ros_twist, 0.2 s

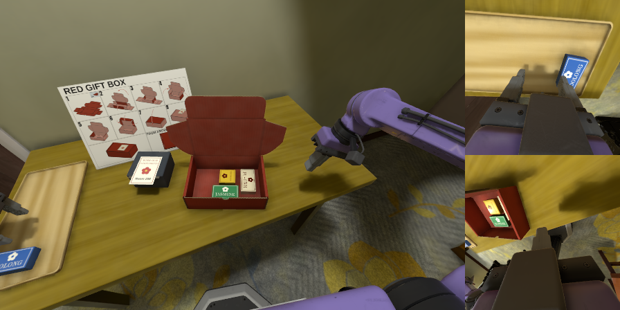R 428 -293 143, 4 34 -94, -16 -93 -34, 0. L 408 543 76, 0 -1 -100, -100 -3 0, 69. Base. Camera 136 -12 568, 65 -11 -75, -16 -99 0

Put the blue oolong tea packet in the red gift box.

right_twist: {linear: {x: 0.000, y: 0.000, z: 0.000}, angular: {x: 0.00, y: 0.00, z: 0.00}}
right_gripper: {position: 0.000}
left_twist: {linear: {x: 0.000, y: 0.000, z: 0.000}, angular: {x: 0.00, y: 0.00, z: 0.00}}
left_gripper: {position: 0.069}
cmd_vel: {linear: {x: -0.188, y: 0.000}, angular: {z: 0.00}}
